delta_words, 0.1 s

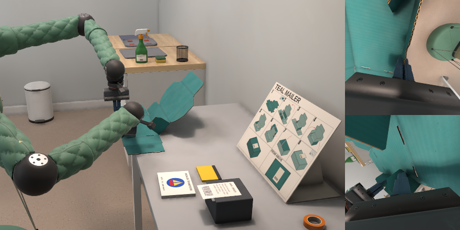R -184 667 1573, -15 64 75, -5 75 -65, 0. L -253 646 1702, 0 100 0, -98 0 -22, 3. Base. Camera 700, 0 36 93, 100 0 0

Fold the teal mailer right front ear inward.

R left 13 up 1 away 7 ccw 1 open 1 L near 1 tipaway 0 close 2 B500500500
